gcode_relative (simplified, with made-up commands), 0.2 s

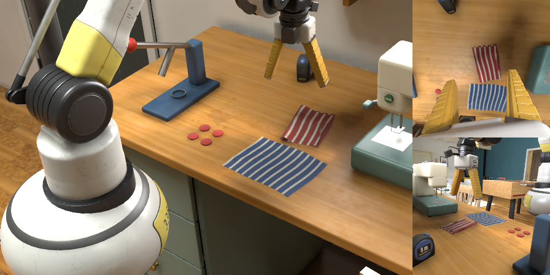R 500 365 134, 0 0 -100, 87 -50 0, 111. Camera 269 -1069 995, 0 82 -57, 99 -7 -10

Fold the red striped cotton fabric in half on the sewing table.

M2
